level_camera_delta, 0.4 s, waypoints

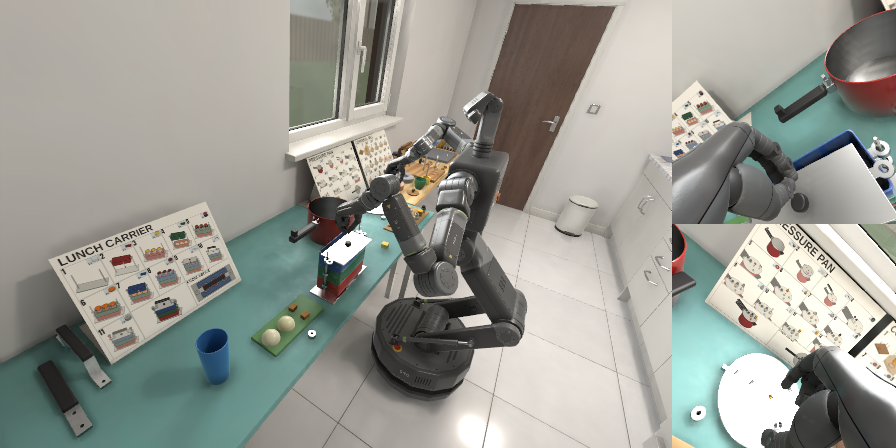R 335 570 1415, 0 100 0, -84 0 54, 32, tips 15 14 124, 15 79 126, 6 43 74, -10 41 66, -22 39 59. L 86 542 869, 0 100 0, 88 0 -47, 0, tips 16 -44 121, 23 -51 124, 5 -51 121, -10 -42 56, -22 -42 51. Base. Camera 764, 4 51 86, 100 -9 0

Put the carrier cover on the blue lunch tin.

R500500500500500500501t500499500i500500500m500500500r500500500l500500500 L496501505500506500500t499501503i501501501m501500504r500501510l501502508 B500500500
